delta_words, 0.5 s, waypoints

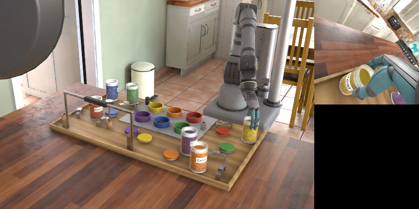R 358 618 1192, 0 100 0, -1 0 -100, 57, tips 13 7 105, 20 76 106, 5 76 105. Base. Camera 705, 1 42 91, 100 -2 0

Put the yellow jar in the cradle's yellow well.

R left 1 down 4 tipaway 0 close 3t500499500i500497500m500496500 B500500500
